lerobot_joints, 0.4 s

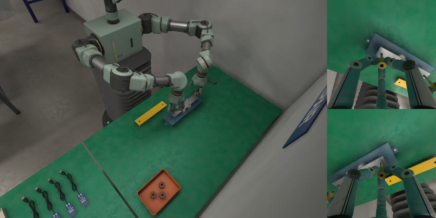R joints 101 5 -110 79 -101 87 14, 530 21 916, 1 0 -100, -87 -50 -1, 14, tips 0 -15 145, 13 8 146, -14 8 145. L joints 95 40 -99 95 -118 100 -7, 530 224 918, 0 0 -100, 86 -51 0, 14, tips 0 15 146, 12 -7 145, -13 -7 145. Torso joints 343. Base. Camera 917 -490 1787, -40 43 -81, 69 73 4
{"right_j1.pos": 101.0, "right_j2.pos": 5.2, "right_j3.pos": -110.4, "right_j4.pos": 78.9, "right_j5.pos": -100.9, "right_j6.pos": 87.0, "right_j7.pos": 14.2, "right_grip.pos": 10, "right_thumb_x.pos": 0.0, "right_thumb_y.pos": -14.6, "right_thumb_z.pos": 145.4, "right_index_x.pos": 12.7, "right_index_y.pos": 7.6, "right_index_z.pos": 145.5, "right_middle_x.pos": -14.2, "right_middle_y.pos": 7.7, "right_middle_z.pos": 145.4, "left_j1.pos": 94.6, "left_j2.pos": 40.2, "left_j3.pos": -98.9, "left_j4.pos": 94.9, "left_j5.pos": -118.4, "left_j6.pos": 100.5, "left_j7.pos": -7.4, "left_grip.pos": 10, "left_thumb_x.pos": 0.0, "left_thumb_y.pos": 15.0, "left_thumb_z.pos": 145.5, "left_index_x.pos": 12.3, "left_index_y.pos": -7.2, "left_index_z.pos": 145.3, "left_middle_x.pos": -13.5, "left_middle_y.pos": -7.2, "left_middle_z.pos": 145.5, "t1.pos": 343.3, "forward.pos": 0.0, "left.pos": 0.0, "turn_left.pos": 0.0}

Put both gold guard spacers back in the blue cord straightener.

{"right_j1.pos": 100.3, "right_j2.pos": 5.0, "right_j3.pos": -110.7, "right_j4.pos": 78.6, "right_j5.pos": -101.2, "right_j6.pos": 86.4, "right_j7.pos": 14.5, "right_grip.pos": 0, "right_thumb_x.pos": 0.0, "right_thumb_y.pos": -7.8, "right_thumb_z.pos": 142.1, "right_index_x.pos": 3.4, "right_index_y.pos": 2.0, "right_index_z.pos": 140.3, "right_middle_x.pos": -5.3, "right_middle_y.pos": 3.1, "right_middle_z.pos": 140.3, "left_j1.pos": 93.8, "left_j2.pos": 40.2, "left_j3.pos": -99.0, "left_j4.pos": 95.2, "left_j5.pos": -118.8, "left_j6.pos": 99.9, "left_j7.pos": -6.8, "left_grip.pos": 0, "left_thumb_x.pos": 0.0, "left_thumb_y.pos": 5.0, "left_thumb_z.pos": 140.5, "left_index_x.pos": -1.4, "left_index_y.pos": -0.2, "left_index_z.pos": 137.5, "left_middle_x.pos": 0.5, "left_middle_y.pos": 0.6, "left_middle_z.pos": 137.7, "t1.pos": 343.3, "forward.pos": 0.0, "left.pos": 0.0, "turn_left.pos": 0.0}
